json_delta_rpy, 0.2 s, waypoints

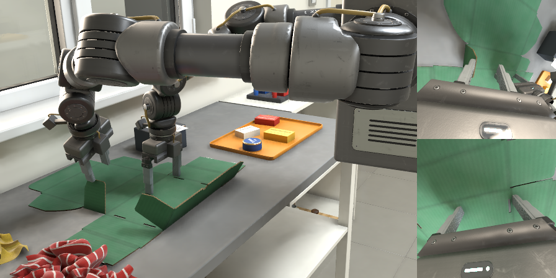R 617 -54 15, 6 -1 -100, -7 -100 0, 109. L 693 104 100, 19 -38 -91, -7 -92 38, 49. Base. Camera -43 932 547, 44 -83 -34, -89 -46 -4

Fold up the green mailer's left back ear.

{"right": {"position": {"x": -1.2, "y": -0.8, "z": -17.1}, "rotation": {"roll": -0.1, "pitch": 0.7, "yaw": 0.3}, "grip": 1.00}, "left": {"position": {"x": 1.5, "y": -20.3, "z": -22.5}, "rotation": {"roll": -6.6, "pitch": 0.8, "yaw": 0.0}, "grip": 0.46}}
